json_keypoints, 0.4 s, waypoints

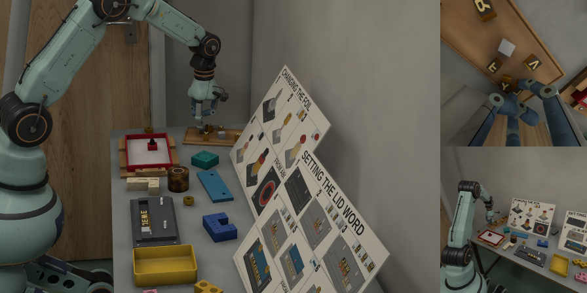R 461 206 31, 0 1 -100, -100 -5 0, 25, tips 0 28 102, 16 8 148, -14 6 147. Base. Camera 183 -1805 901, 15 89 -42, 99 -16 1
{"arm": {"points": [461.4, 205.7, 151.2, 483.5, 207.4, 31.1, 438.9, 205.2, 31.2], "thumb": [0.0, 28.5, 102.3], "index": [15.9, 8.0, 148.2], "middle": [-13.5, 5.6, 147.1]}, "base": [0.0, 0.0, 0.000]}

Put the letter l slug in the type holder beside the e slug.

{"arm": {"points": [458.7, 196.7, 193.6, 474.6, 196.7, 73.7, 444.4, 197.8, 73.6], "thumb": [0.0, 28.2, 101.5], "index": [1.6, 5.7, 141.6], "middle": [-1.9, 5.7, 142.4]}, "base": [0.1, 0.0, 0.000]}
